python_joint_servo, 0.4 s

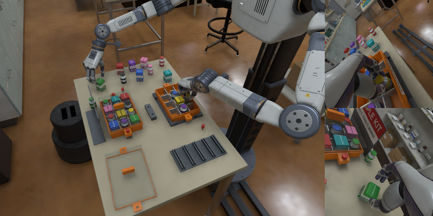R joints 48 34 -46 46 82 -49 -49, 683 -333 76, 2 1 -100, 79 61 2, 47, tips 15 16 124, 24 77 125, 7 78 125, -10 40 66, -21 39 60. L joints 36 33 -79 109 58 -45 -27, 340 -33 70, 3 -10 -99, 4 99 -10, 14, tips 15 -33 124, 24 -61 125, 6 -63 125, -10 -44 56, -22 -42 50. Torso joints 880. Base. Camera 769 579 761, -30 -62 -72, -90 43 0
right.servo_j([0.838, 0.596, -0.799, 0.799, 1.436, -0.854, -0.848])
right.gripper.move(0.047)
right.move_thumb(0.015, 0.016, 0.124)
right.move_index(0.024, 0.077, 0.125)
right.move_middle(0.007, 0.078, 0.125)
right.move_ring(-0.010, 0.040, 0.066)
right.move_little(-0.021, 0.039, 0.060)
left.servo_j([0.635, 0.568, -1.375, 1.899, 1.005, -0.790, -0.464])
left.gripper.move(0.014)
left.move_thumb(0.015, -0.033, 0.124)
left.move_index(0.024, -0.061, 0.125)
left.move_middle(0.006, -0.063, 0.125)
left.move_ring(-0.010, -0.044, 0.056)
left.move_little(-0.022, -0.042, 0.050)
torso.move(0.880)
base.move(0.000, 0.000, 0.000)

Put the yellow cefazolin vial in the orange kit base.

right.move_thumb(0.015, 0.015, 0.124)
right.move_index(0.024, 0.078, 0.125)
right.move_middle(0.006, 0.078, 0.125)
right.move_ring(-0.010, 0.040, 0.065)
right.move_little(-0.021, 0.039, 0.059)
left.servo_j([0.625, 0.563, -1.380, 1.880, 1.002, -0.774, -0.478])
left.gripper.move(0.000)
left.move_thumb(0.017, -0.047, 0.120)
left.move_index(0.023, -0.054, 0.124)
left.move_middle(0.005, -0.056, 0.122)
